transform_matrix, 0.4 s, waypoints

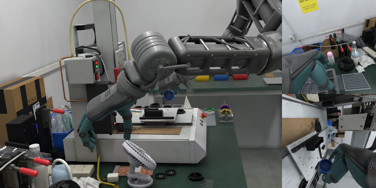R 423 -103 257, 24 -76 -60, 95 31 -1, 33, tips 15 15 124, 15 81 125, 6 45 63, -10 43 56. L 230 690 367, 16 -29 -94, -88 -48 0, 60, tips 15 -9 125, 21 -84 125, 5 -84 125, -13 -85 122. Base. Camera -168 1271 629, 46 -86 -24, -89 -46 -7
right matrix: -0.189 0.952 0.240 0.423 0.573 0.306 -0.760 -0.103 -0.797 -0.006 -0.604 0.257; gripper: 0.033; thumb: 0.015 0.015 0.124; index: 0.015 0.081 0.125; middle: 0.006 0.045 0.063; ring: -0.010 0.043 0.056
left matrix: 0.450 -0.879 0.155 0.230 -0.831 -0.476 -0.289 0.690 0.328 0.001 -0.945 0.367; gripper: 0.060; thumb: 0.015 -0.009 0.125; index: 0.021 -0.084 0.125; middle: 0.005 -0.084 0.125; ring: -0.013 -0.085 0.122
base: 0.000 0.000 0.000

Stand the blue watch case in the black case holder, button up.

right matrix: -0.130 0.958 0.254 0.430 0.430 0.285 -0.856 -0.049 -0.893 -0.002 -0.450 0.238; gripper: 0.018; thumb: 0.016 0.027 0.122; index: 0.017 0.069 0.124
left matrix: 0.449 -0.880 0.156 0.230 -0.831 -0.475 -0.290 0.690 0.329 0.001 -0.944 0.367
